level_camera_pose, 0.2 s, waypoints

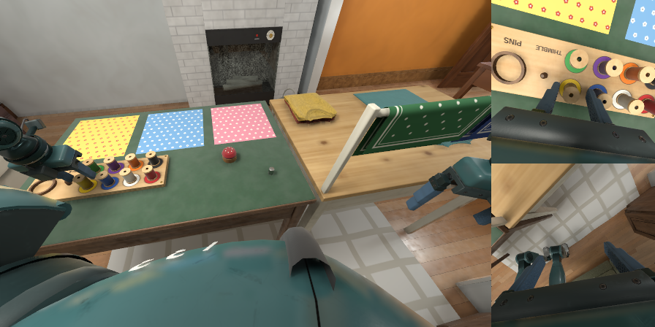R 403 324 165, 0 100 0, 97 0 -26, 110. L -477 401 312, -4 97 25, 98 -1 17, 50. Base. Head 15 48. Camera 1240, 0 74 67, 100 0 0
R601581291500600500597500474110 L381600328496597525598499517050 B500500500 E500500

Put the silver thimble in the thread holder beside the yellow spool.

L404591330496597525598500517047
